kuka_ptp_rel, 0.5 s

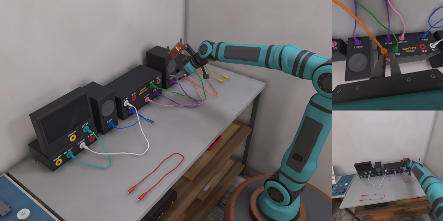R joints 14 -9 115 28 37 -41, 687 -96 169, 68 11 -73, -17 98 -1, 13. Camera -19 1035 955, 46 -66 -60, -83 -56 -2

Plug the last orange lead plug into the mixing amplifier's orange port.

PTP_REL {A1 -2.74, A2 3.70, A3 -0.31, A4 -11.10, A5 -6.55, A6 16.59}
GRIP(0.0)
